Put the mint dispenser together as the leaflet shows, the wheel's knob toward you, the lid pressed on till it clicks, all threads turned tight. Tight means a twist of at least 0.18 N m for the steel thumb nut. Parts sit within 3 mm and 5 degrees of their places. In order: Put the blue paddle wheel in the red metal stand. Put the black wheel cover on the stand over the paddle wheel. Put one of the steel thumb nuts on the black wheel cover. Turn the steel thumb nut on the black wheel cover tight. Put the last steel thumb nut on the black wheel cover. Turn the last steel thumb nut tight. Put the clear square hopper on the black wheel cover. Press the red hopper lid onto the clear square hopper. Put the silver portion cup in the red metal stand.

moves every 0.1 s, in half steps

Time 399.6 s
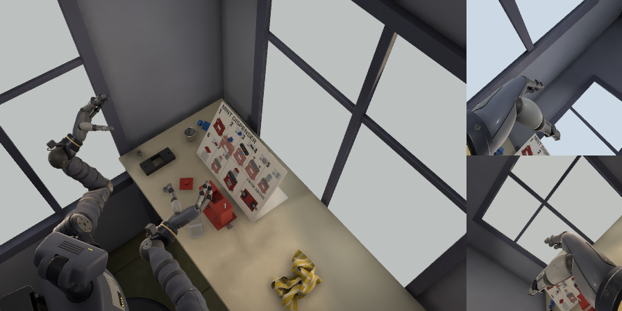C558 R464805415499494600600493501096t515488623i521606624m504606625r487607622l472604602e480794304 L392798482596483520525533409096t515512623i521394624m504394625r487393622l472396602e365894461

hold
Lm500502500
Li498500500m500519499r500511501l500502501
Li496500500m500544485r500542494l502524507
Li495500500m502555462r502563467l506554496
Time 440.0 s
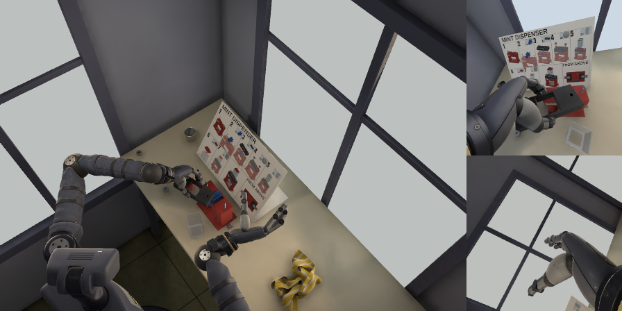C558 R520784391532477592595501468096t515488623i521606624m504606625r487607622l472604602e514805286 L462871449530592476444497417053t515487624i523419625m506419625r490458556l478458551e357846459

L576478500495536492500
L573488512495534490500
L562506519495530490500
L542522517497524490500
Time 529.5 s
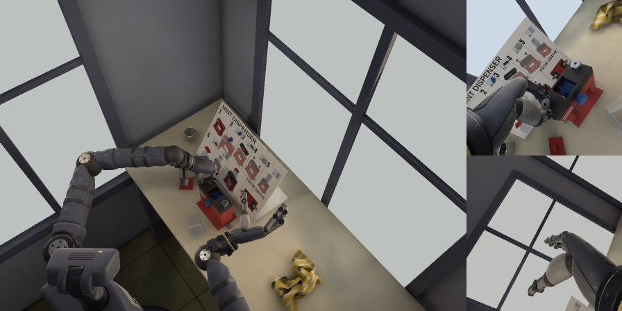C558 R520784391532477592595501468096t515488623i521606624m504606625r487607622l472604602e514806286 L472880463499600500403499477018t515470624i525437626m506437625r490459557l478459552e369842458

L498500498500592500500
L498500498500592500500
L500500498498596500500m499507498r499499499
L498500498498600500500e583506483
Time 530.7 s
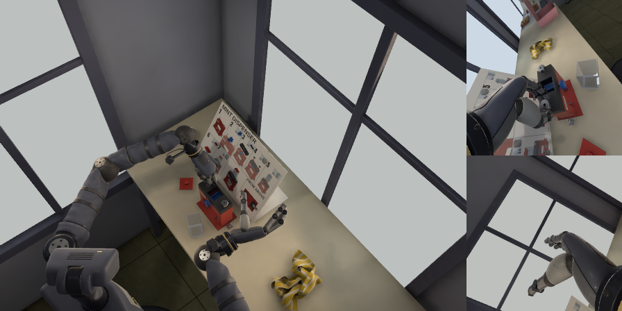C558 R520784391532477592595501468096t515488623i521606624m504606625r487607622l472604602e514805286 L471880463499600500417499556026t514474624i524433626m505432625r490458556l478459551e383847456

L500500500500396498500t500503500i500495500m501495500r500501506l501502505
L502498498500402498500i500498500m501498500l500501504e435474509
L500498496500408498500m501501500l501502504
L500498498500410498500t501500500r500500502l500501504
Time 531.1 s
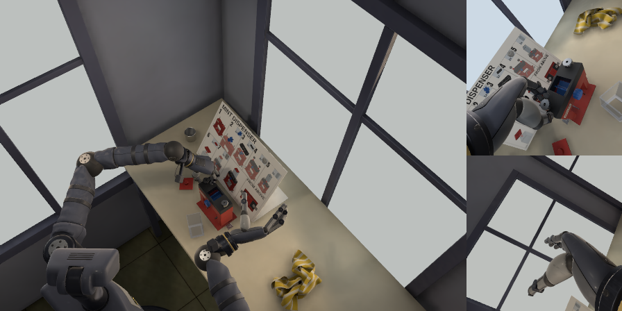C558 R520784391532477592595501468096t515488623i521606624m504606625r487607622l472604602e514806286 L471880462499600500400499495032t514476624i524429626m506429625r490459562l478460555e369843458

L500500498500410498500r500500502l501500504e504486500
L500500500500404500500r500500502
L502500500500398500500r500500502
L502500498500396500500r500500502l500500501e563480487
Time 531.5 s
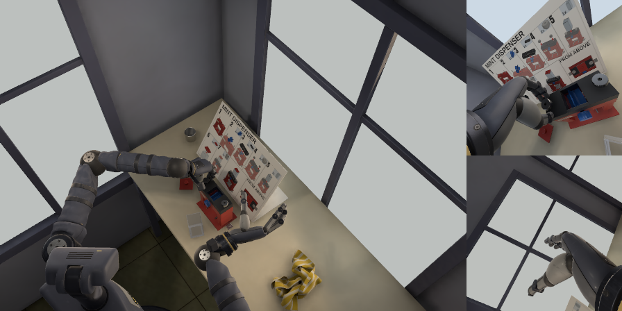C558 R520784391532477592595501468096t515488623i521606624m504606625r487607622l472604602e515805286 L471880463500600499428499431031t515476624i524430626m507430625r490459564l479461559e374839458

L502500498500394500500i500503499m500501500
L500500500502412502500t500491500i500511499m500509500
L500498500502444502500t500489500i500513500m500512500e549490484
L498500500500472502500t500489500m500508500
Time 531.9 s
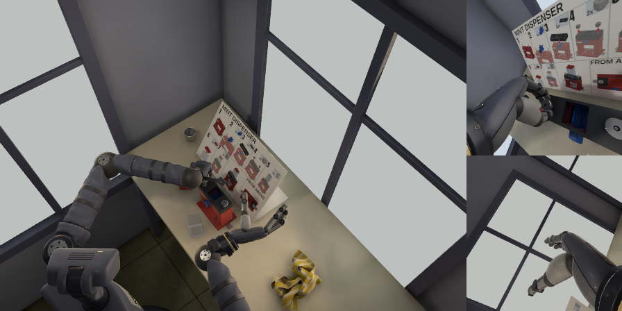C558 R521784391532477592595501468096t515488623i521606624m504606625r487607622l472604602e514805286 L472879463501600501484501401020t515472625i525438626m507437626r490459566l479461560e387837454

L498500498t501498499i499501499m500501499
Lt501492497i498502498m499502498r500500499l500500498
Lt502487495i498506497m499506496r500500497l501500497
Lt502486496
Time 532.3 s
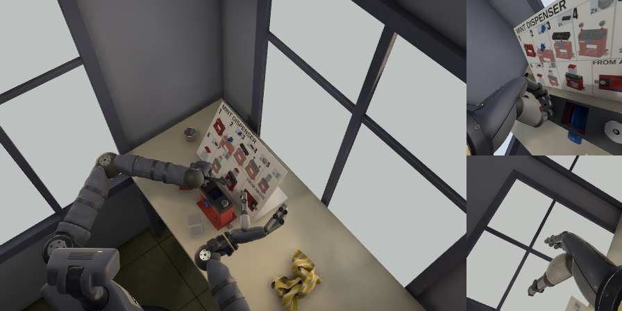C558 R520784391532477592595501468096t515488623i521606624m504606625r487607622l472604602e514805286 L472880462500600500486500401019t515470624i524436626m506437625r490459564l479461558e389836453

L498500500500512500500t502486496i498509497m500508497r500500497l501499497
L498500500500530500500r500500497
L500500500498558500500t501486496l500500498
L500500500498586500500t500486496m500506498r500500497l500500498e427510520
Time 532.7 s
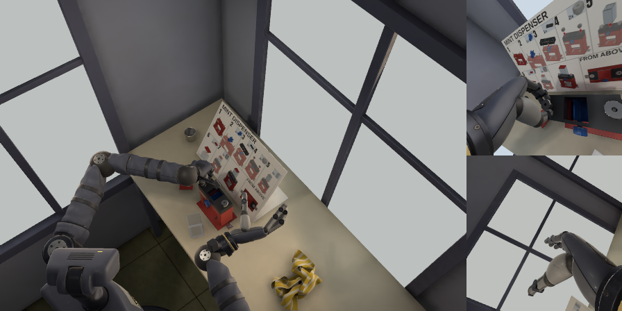C558 R520784391532477592595501468096t515488623i521606624m504606625r487607622l472604602e514805286 L472880463499600500463500407018t516470624i524437625m506438625r490459561l479460555e383837455

L498500498500602498500
L498500498500604498500r500499497l500499498
L500500498500600500500
L500500498500596500500
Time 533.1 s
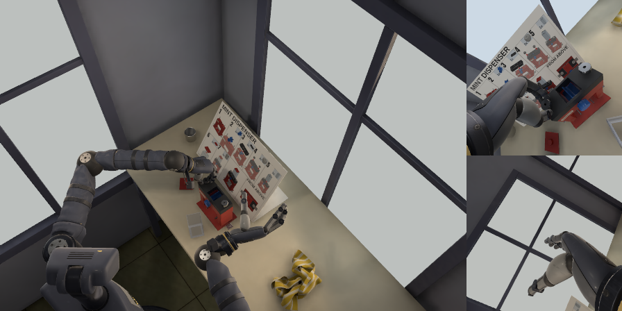C558 R520784391532477592595501468096t515488623i521606624m504606625r487607622l472604602e514805286 L472880463499600501406499466018t515470624i524436625m506437625r490459558l479459553e370841458

L498500498498592498500m500507497r500499498l500499498
Re498500500 L498500498498590498500e512518499
L500500498500590500500
L500500498500594500500
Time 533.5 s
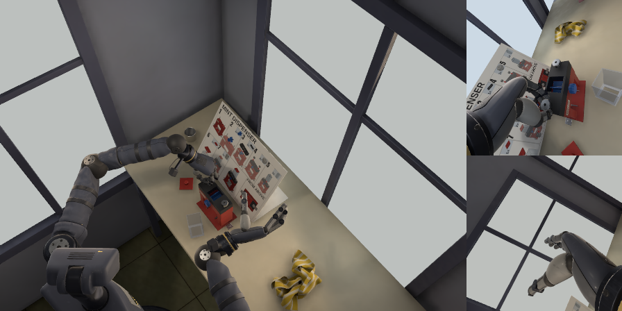C558 R520784391532477592595501468096t515488623i521606624m504606625r487607622l472604602e514805286 L472880463500600501406500533018t515470624i524436625m506437625r490458556l478458551e372846458

L498500498498600500500
L498500498500602500500
L498500498500602500500
L498498496500578500500t501493499i499504499m500504499
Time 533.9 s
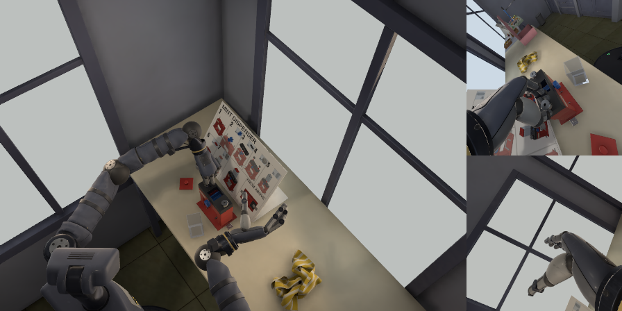C558 R521784391532477592595501468096t515488623i521606624m504606625r487607622l472604602e514805286 L472880463501600499453501588018t514471624i524437625m506437625r490458556l478458551e393847453

L498498496500532502500t501500500i500499500m500500501
L498500498502480502500t500500499i500497500m500498500e473498510
L496500500502432502500t500501499i500496500m500496500
L496500500502404500500t501502499i500495500m500495499
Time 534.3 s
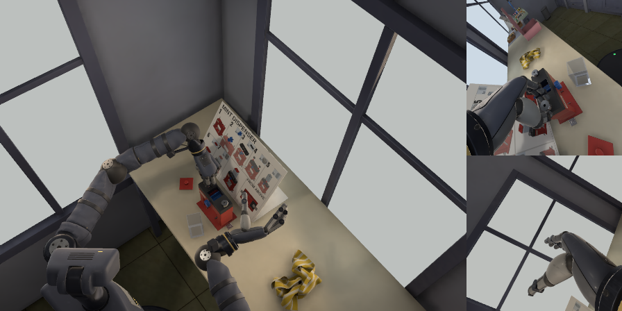C558 R520784391532477592595501468096t515488623i521606624m504606625r487607622l472604602e514805286 L472880462499600500433499574024t514473624i524434625m506434626r490458556l478458551e390846454

L498498500502394498500t501504500i500495500m500494500r500501502l500501501
L500500500500394498500t501503501r500501506l501503503e407490522
L500500500500400498500m500498500r500501505l501502505
L500498498500406498500
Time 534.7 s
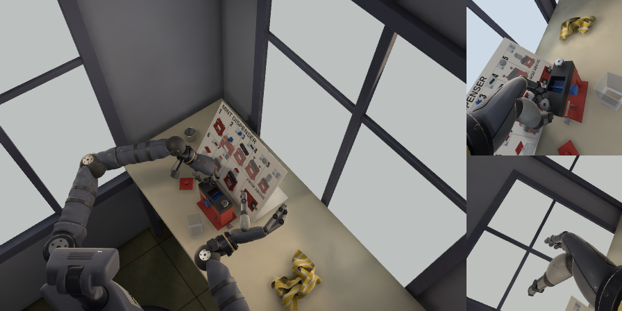C558 R520784391532477592595501468096t515488623i521606624m504606625r487607622l472604602e514805286 L471880463499600500400499507032t515476624i524430625m506430625r490459561l479461555e372845458

L500498498500410498500r500500502l500500502
L500498498500410498500r500500502l500500502
L500500500500406498500
L502500500500400500500r500500502l500500502
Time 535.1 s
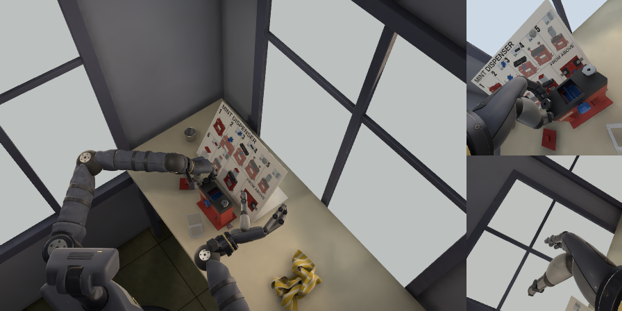C558 R520784391532477592595501468096t515488623i521606624m504606625r487607622l472604602e514805286 L471880463500600499419500441032t515476625i524430625m506430625r490459563l479461557e370840458

L502500498500396500500r500500502l500500502
L502498498502394500500
L502498500502406502500t500492500i500507500m500507500r500500502l500500502e578482477
L500500500500438502500t500487500i500511500m500512500
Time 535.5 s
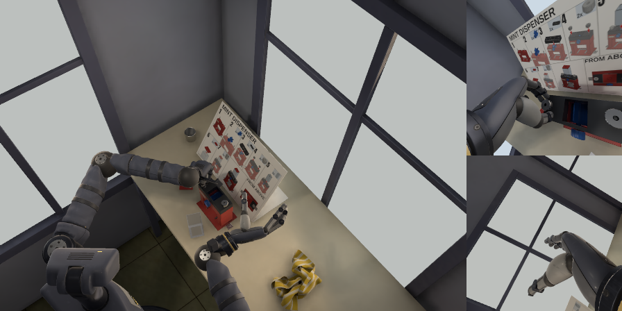C558 R520784391532477592595501468096t515488623i521606624m504606625r487607622l472604602e514805286 L472879463501600500477501403024t515473625i524433625m506433625r491459565l478461559e385837455

L498500498500468502500i500511500m500512500
Lt501497498i500498499m500499499
Lt502492496i499500498m500500497r500500498l501500498
Lt502487495i498503498m499503497r500500497
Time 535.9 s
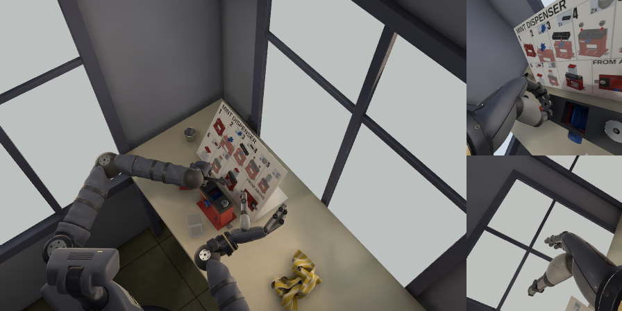C558 R520784391532477592595501468096t515488623i521606624m504606625r487607622l472604602e514805286 L471880462500600500486500401020t515470624i524434625m506436625r491459565l479461559e388836454

L500500500500498500500i499505499m500504498l501500497
Lt501488497i499507499m500505499r499500497l501500497
Lm500505498r499500497
L500500502498510500500t501488497i499507498r500500497l500500498
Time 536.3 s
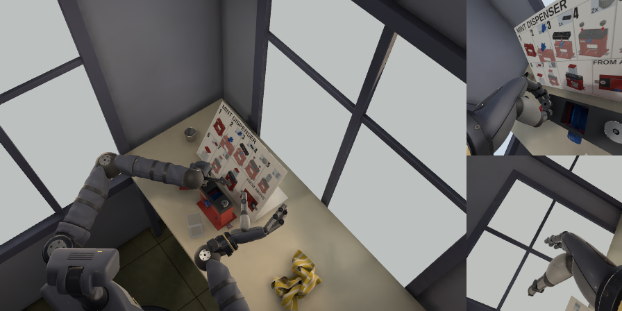C558 R520784391532477592595501468096t515488623i521606624m504606625r487607622l472604602e514805286 L472880462500600500486500401019t515470624i524435625m506436625r490460561l479461556e389836453

L500500502498528500500r500500497l500500498
L500500500500552500500t501487496l500500498
L500500500500582500500m500504499r500499497l500499498e431510520
L500500500500600500500
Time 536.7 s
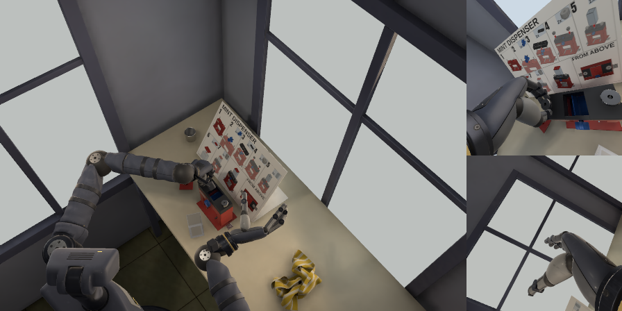C558 R520784391532477592595501468096t515488623i521606624m504606625r487607622l472604602e514805286 L471880462499600500442499419019t514469624i524435625m506436624r490459558l479460553e380838456

L500500500500604498500
L500500500500602498500r500499498l500499499e447518508
L500500498500596498500
L500500498500592500500
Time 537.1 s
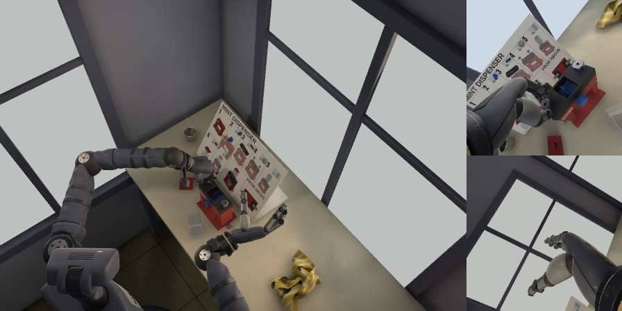C558 R520784391532477592595501468096t515488623i521606624m504606625r487607622l472604602e514805286 L471880463500600500402500479019t514469624i524435625m506436625r490458556l478459552e369842458

L500500498498590500500
L500500498500590500500t502488497m500505498r499499500l500499499
L500500498500594500500
L500500496500598500500
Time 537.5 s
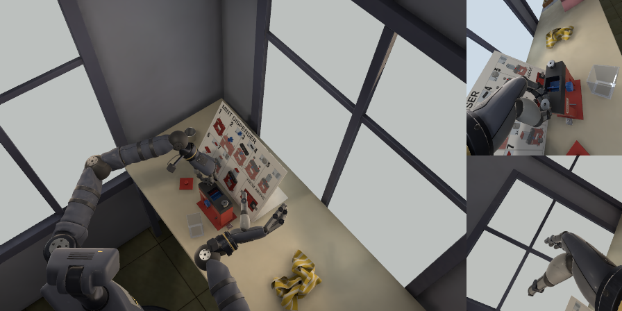C558 R520784391532477592595501468096t515488623i521606624m504606625r487607622l472604602e514805286 L472880463500600500408500538019t514469624i524435625m506436625r490457556l478458551e375847458

L500500496500602500500
L500500496500604500500
Re500500502 L500498496500586500500t501492498i499504499m500503499e599476460
Lt500499500i500501500m500501500
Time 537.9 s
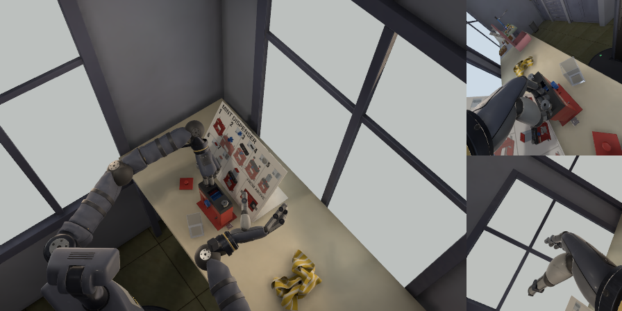C558 R521784391532477592595501467096t515488623i521606624m504606625r487607622l472604602e514805286 L472880463501600499455501589019t514470624i523436625m506437624r490457556l478458551e396846451

L498500496502490502500t500501500i500498500m500498500
L496500498502442502500t500501499i500496500m500496500
L496500500502408502500t501501499i500495500m500495500e395510539
L498498502500396500500t501502499i500497500
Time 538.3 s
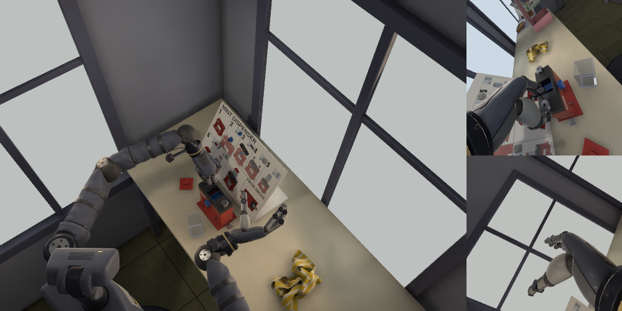C558 R520784391532477592595501468096t515488623i521606624m504606625r487607622l472604602e514805286 L472880463499600500422499562026t513473624i523432625m506432625r490457556l478458551e385847455

L498498500500396498500t501502500i500499500
L500500498500400500500t501502500m500499500r500501504l500501501
L500500498500404500500t501502501i500499501l501502505
L500498500502408498500m500499501r501503504l501502504
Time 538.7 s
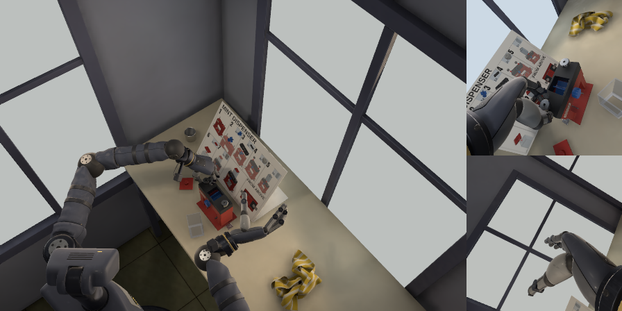C558 R520784391532477592595501468096t515488623i521606624m504606625r487607622l472604602e514805286 L472880462499600499400499502029t514475624i523431625m506431625r490458559l478459553e370844458

L500498500502410498500r500501505l501501506
L500500498500408500500r500501505
L502500498500402500500r500500504l500501504
L502498500500396500500l500500502
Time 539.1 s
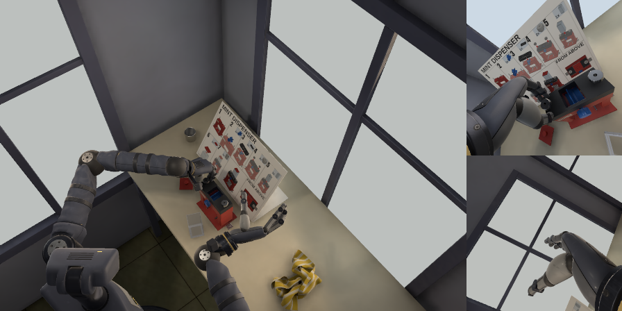C558 R520784391532477592595501468096t515488623i521606624m504606625r487607622l472604602e514805286 L471880462500600500423500437031t515476625i523430626m506430626r490460565l479461559e372839458

L502498500500394500500r500500501
L502500500500402502500t500493500i500507500m500506500e582482477
L500500500502430502500t500487500i500513500m500513500
L498500498502462502500t500497499i500503499m500502499
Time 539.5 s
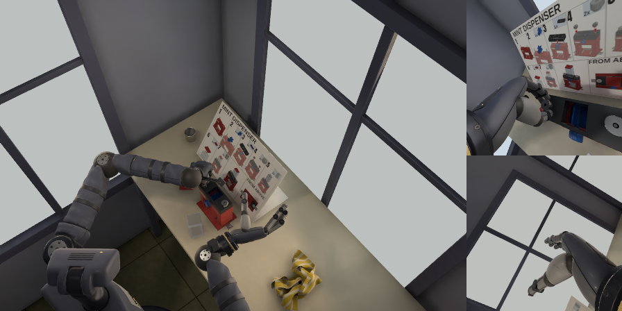C558 R521784391532477592595501468096t515488623i521606624m504606625r487607622l472604602e514806286 L472880462501600500480500402021t515471625i524436626m506436626r490460566l478461560e386836454

L498500500500484502500t501494498i499503498m500502498r500500499l501500499
Lt502488496i499504497m500503497r500500497l501500497
L498500500t502486496i499507498m500506498
Lr500500497l501500497
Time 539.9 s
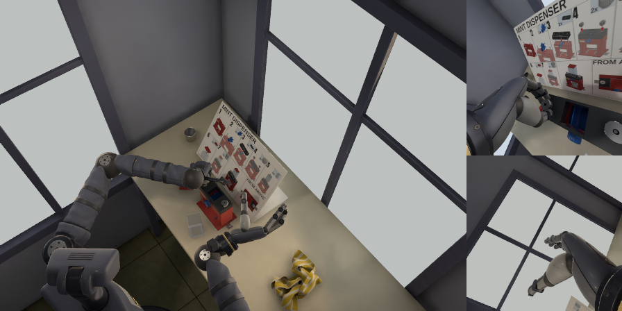C558 R520784391532477592595501468096t515488623i521606624m504606625r487607622l472604602e514806286 L472880462500600500486500401019t515470624i524436625m506437625r490460563l479461557e389836453

L498500500500506500500i499507498r500500497l500500498
L498500500500522500500i499508498l500500498
L500500500500546500500r500500497l500500498
L500500500498576500500l500499498e435508519
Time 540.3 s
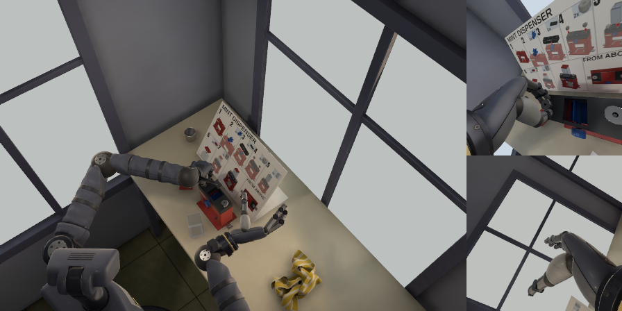C558 R520784391532477592595501468096t515488623i521606624m504606625r487607622l472604602e514806286 L472880462500600500469500405019t515470624i524436625m506437625r490460560l479460555e384837455

L500500500498598500500r500499497l500499498
L498500500500604500500
L500500498500602498500l500499498
L500500498498598498500r500499499e462518505
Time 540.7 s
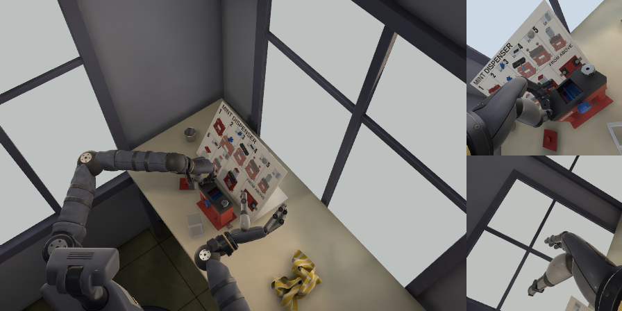C558 R520784391532477592595501468096t515488623i521606624m504606625r487607622l472604602e514805286 L472880463499600500409499459018t515470624i524436625m506437625r490459557l478459552e371841458

L500500498498594498500
L500500498500590500500
L500500498500590500500r499499499
L500500498500592500500
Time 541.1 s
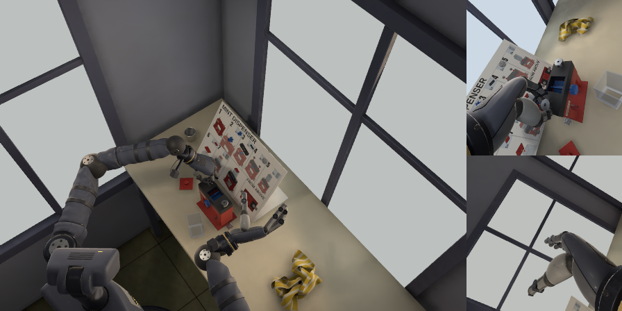C558 R520784391532477592595501468096t515488623i521606624m504606625r487607622l472604602e514805286 L472880463500600500404500526018t515470624i524436625m506436625r490458556l478459551e372846458

L500500498500598500500
L498500498500602500500
L498500498500602500500e604488469
L500500496500592500500t502491498i499505499m500504499
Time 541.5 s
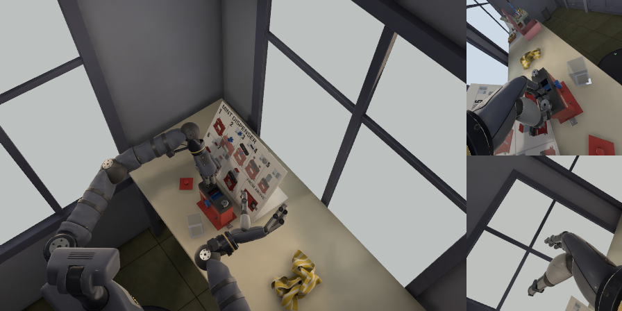C558 R521784391532477592595501468096t515488623i521606624m504606625r487607622l472604602e514805286 L472880463500600500447500585018t514470624i524437625m506436625r490458556l478459551e390847454

L498498496500552500500t501497500i500501500m500501500
L498498496502502502500t501500500i500498500m500499500
L496500500502450502500t500501499i500496500m500497500
L496500500502412500500t501502499i500495500m500495500e397514541
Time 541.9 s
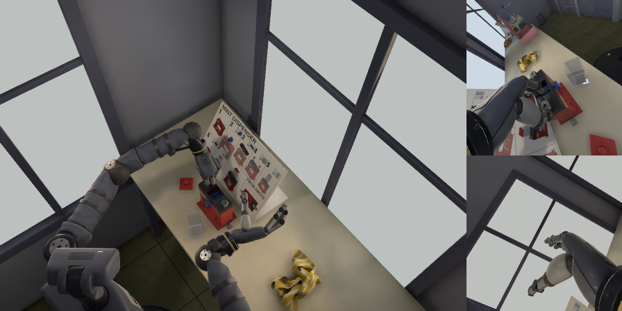C558 R521784391532477592595501468096t515488623i521606624m504606625r487607622l472604602e514805286 L472880462500600500438500579023t514473624i524434625m506435625r490458556l478459551e392847453

L496500500502396500500t501502499i500495500m500495500
L498498500500394500500i500497500
L502498500500398498500t500501500r500500501l500500501e425480514
L502498498502404498500t500501501r500500503
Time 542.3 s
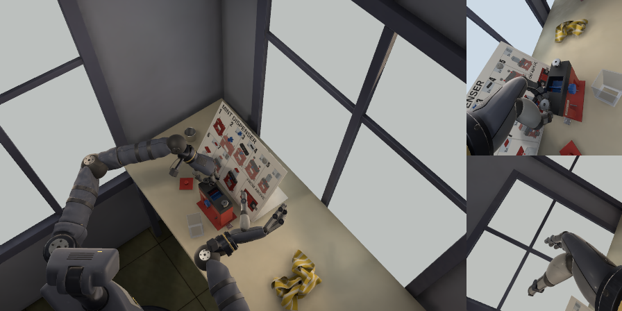C558 R520784391532477592595501468096t515488623i521606624m504606625r487607622l472604602e514805286 L472880463499600500401499514029t515475623i524431625m506431625r490458557l478459552e373846458

L500498498502408498500t500501501r500501503l501502505
L500500500500410498500r500502507l501502505
L500500500500408498500m500499500l500501502
L502500498500402500500t500501500l500500502
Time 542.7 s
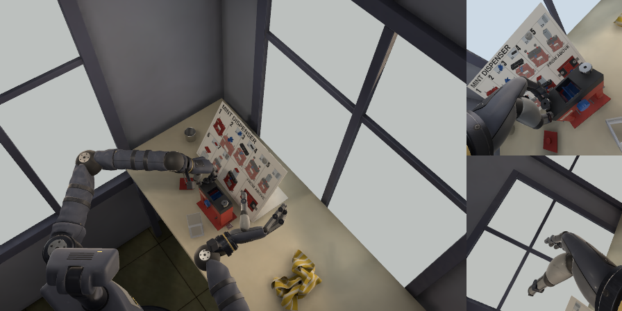C558 R520784391532477592595501468096t515488623i521606624m504606625r487607622l472604602e514805286 L471880463500600500415500447030t514476624i524431625m506430625r490460564l478460556e369840458

L502498498500398500500r500500502
L502498500500394500500r500500502
L500500500502398500500t501496500i500504500m500504500l501501503
L500500500502424502500t501488500i500512500m500511500
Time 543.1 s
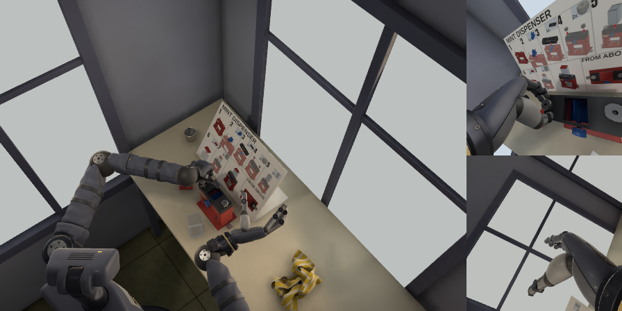C558 R520784391532477592595501468096t515488623i521606624m504606625r487607622l472604602e514805286 L472880462501600500467500406030t515476624i524431625m506431625r490460566l478461558e383837455

L500500498500456502500m500511500
L500500498500480502500t500499500i499500500m500499500
Lt501494497i498501498m500499498r500499499l500499499
Lt502489495i498504497m500502497r500500497l501500497
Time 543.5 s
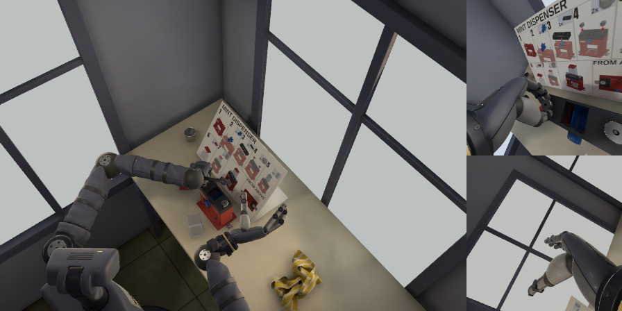C558 R520784391532477592595501468096t515488623i521606624m504606625r487607622l472604602e514805286 L472880462500600500487500401021t515471624i524435625m506435625r490460566l479461559e389836453

Lt502487496i499507498m500505498l501500497
L498500500500504500500i499508498m500505499r500500497l501500497
L498500502498520500500r500500497l501500497
L500500502498542500500r500500497
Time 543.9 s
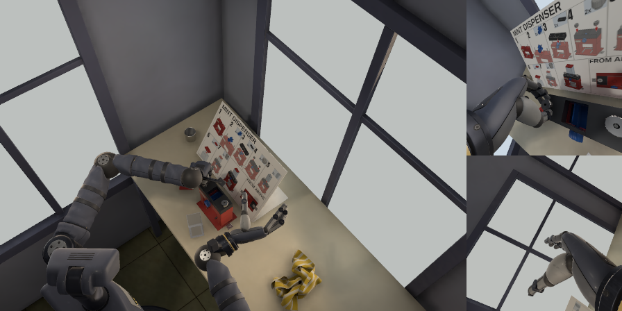C558 R520784391532477592595501468096t515488623i521606624m504606625r487607622l472604602e514805286 L472880462500600500476500403019t515470624i524436625m506437624r490460562l479461555e387837454

L500500500500570500500r500500497l500500498e443502517
L500500500500594500500
L500500498500604500500r500499497l500499498
L500500498498604498500e443518511
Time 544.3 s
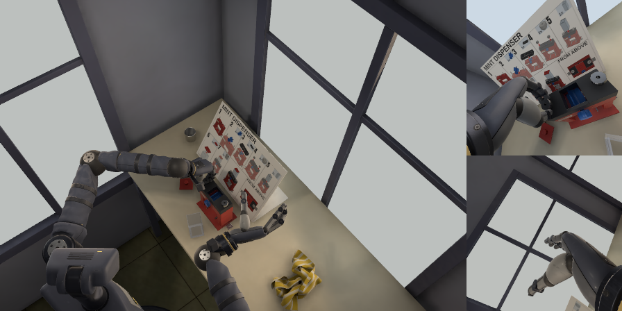C558 R520784391532477592595501468096t515488623i521606624m504606625r487607622l472604602e514805286 L472880463499600500420499441019t515470624i524436625m506437625r490460558l479460553e374839458

L500500498498598498500
L500500498500592498500r500499498l500499499e482518503
L500500498500590498500
L500500498498590500500
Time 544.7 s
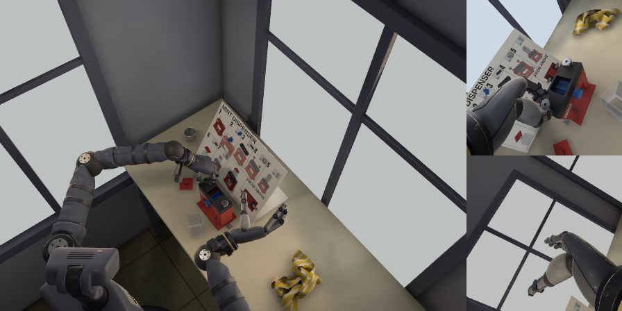C558 R520784391532477592595501468096t515488623i521606624m504606625r487607622l472604602e514805286 L472880463500600500400500506019t515470624i524436625m506436625r490459557l478459552e369843458

Re498500500 L500500498498592500500r500498499l500499499e542516495
L500500498500598500500
L500500496502602500500
L500500496500602500500
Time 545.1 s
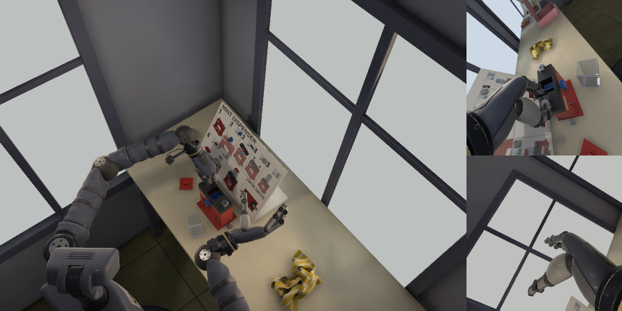C558 R520784391532477592595501468096t515488623i521606624m504606625r487607622l472604602e514805286 L472880463500600500430500571019t514470624i524436625m506436625r490457556l478458551e383846456

L498500496500598500500t501491498i499506499
L498500496500560500500t501496499i500502499m500501499
L498500496500512502500t501500500i500499500m500499500
L496500498502460502500t501500499i500496500m500497500e450502522
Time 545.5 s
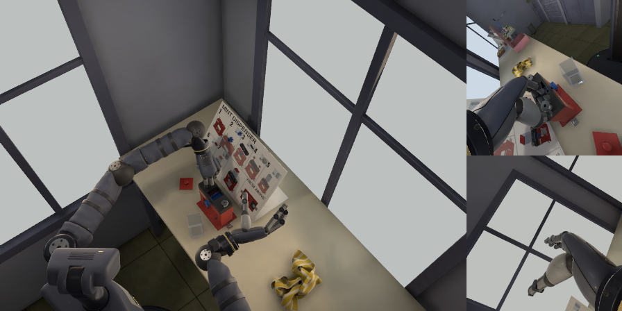C558 R521785391532477592595501468096t515488623i521606624m504606625r487607622l472604602e514805286 L472880462500600499458501591021t514472624i524437625m506437624r490457556l478458551e397845451

L496500500502418502500t501501499i500495500m500496500
L496498500502398500500t501502499i500495500m500496500
L500498500502394500500t500502500e398490525
L500498500500398498500
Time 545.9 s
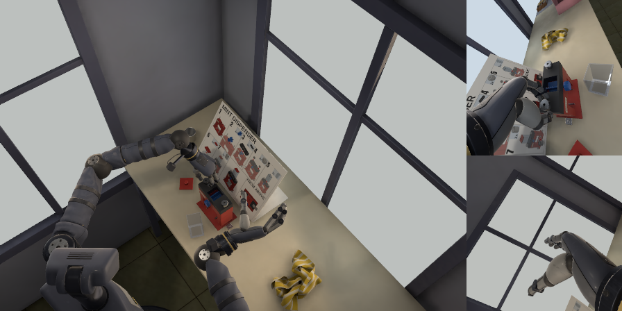C558 R520784391532477592595501468096t515488623i521606624m504606625r487607622l472604602e514805286 L471880462499600500406499535028t514474623i524431625m506432624r490457556l478458551e377845457

L502498500500406498500r500501502l500501501
L500500498500410498500t500501501m500499501r500502504l500501504e464468503
L500498500502412498500r500501503l500501503
L500500500502414498500r500501506l501501505e502490498
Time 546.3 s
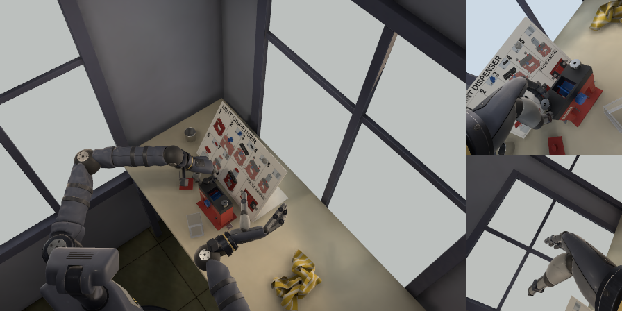C558 R520784391532477592595501468096t515488623i521606624m504606625r487607622l472604602e514804286 L471880462499600500403499477030t514475624i524431625m506431625r490459559l478459554e368838458

L500500498500408500500t501501500m500499500l500500503e526516498
L502498498500396500500l500500503
L504498500500390500500r500500502
L502500500500392500500t500498500i500501500m500502500r500500503l501501503e581474479
